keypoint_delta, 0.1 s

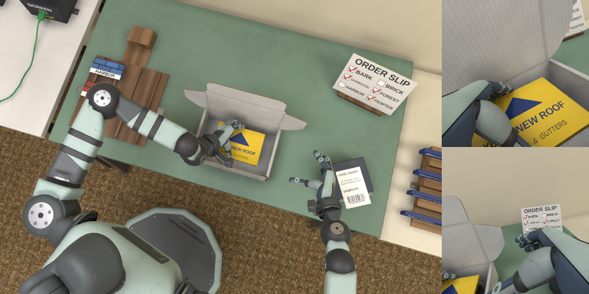R 215 989 181, -62 53 59, 70 1 72, 81, tips 13 -10 103, 18 89 104, 3 90 105, -11 90 102. L 38 1128 284, 48 87 -14, -28 0 -96, 81, tips 13 19 99, 18 -95 102, 3 -94 103, -10 -96 98. Base. Camera 1190, -1 97 23, 100 1 0

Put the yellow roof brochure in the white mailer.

R500500500 L499523500501500499501500499t498488504i500508503m501506501r500502501 B500500500
